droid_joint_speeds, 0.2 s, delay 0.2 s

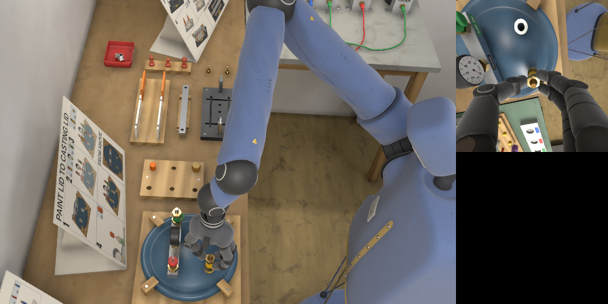R joints 130 7 -110 117 -58 29 28, 556 132 109, -1 1 -100, -99 12 1, 18, tips 0 -20 176, 15 17 177, -15 24 179. Torso joints 499. Base. Camera 467 826 1389, 6 -63 -77, -98 -19 7

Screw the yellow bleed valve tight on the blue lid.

[-0.12, 0.03, 0.13, -0.03, -0.18, 0.00, 1.77, 0.98, 0.000, 0.000, 0.000, 0.000, 0.000, 0.000, 0.000, 0.000, 0.000, -0.003, 0.000, 0.000, 0.00]
